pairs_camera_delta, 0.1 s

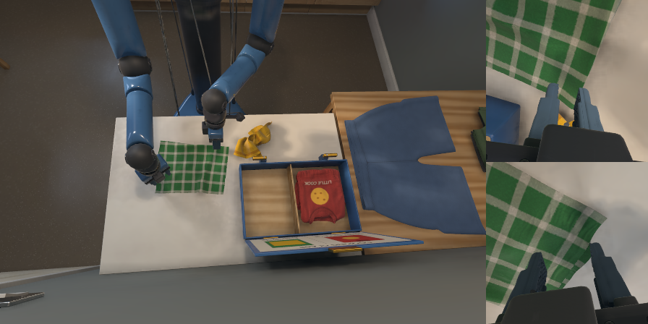R -305 53 907, -7 31 95, -77 59 -25, 50. L -101 -71 939, -6 50 86, -8 -86 50, 20. Base. Camera 947, 7 -31 -95

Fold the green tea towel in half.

R: position x=-1 y=+9 z=-2 rotation rx=-0.7 ry=+2.1 rz=+8.0 | L: position x=+0 y=+0 z=+0 | base forward=+0 left=+0 turn_left=+0.0
